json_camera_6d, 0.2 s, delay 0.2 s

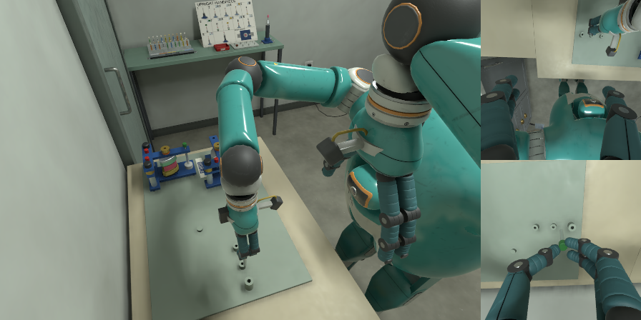R 5 187 619, 2 75 66, 32 62 -72, 7, tips 0 -9 144, 12 14 145, -12 17 146. L 162 61 382, 2 75 66, -30 -63 72, 126, tips 0 75 145, 12 -74 147, -12 -74 147. Base. Camera 707, -2 -75 -66
{"right": {"position": [0.005, 0.187, 0.619], "rotation": [0.949, -0.219, 0.227, 0.315, 0.621, -0.718], "gripper": 0.007, "thumb": [0.000, -0.009, 0.144], "index": [0.012, 0.014, 0.145], "middle": [-0.012, 0.017, 0.146]}, "left": {"position": [0.162, 0.061, 0.382], "rotation": [-0.954, 0.215, -0.210, -0.300, -0.628, 0.718], "gripper": 0.126, "thumb": [0.000, 0.075, 0.145], "index": [0.012, -0.074, 0.147], "middle": [-0.012, -0.074, 0.147]}, "base": [0.000, 0.000, 0.000]}

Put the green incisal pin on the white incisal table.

{"right": {"position": [-0.027, 0.093, 0.682], "rotation": [0.960, -0.198, 0.195, 0.278, 0.632, -0.724], "gripper": 0.000, "thumb": [0.000, -0.002, 0.141], "index": [0.012, 0.005, 0.142], "middle": [-0.012, 0.017, 0.146]}, "left": {"position": [0.162, 0.059, 0.383], "rotation": [-0.954, 0.215, -0.211, -0.300, -0.627, 0.719], "gripper": 0.126, "thumb": [0.000, 0.075, 0.145], "index": [0.012, -0.074, 0.147], "middle": [-0.012, -0.074, 0.147]}, "base": [0.000, 0.000, 0.000]}
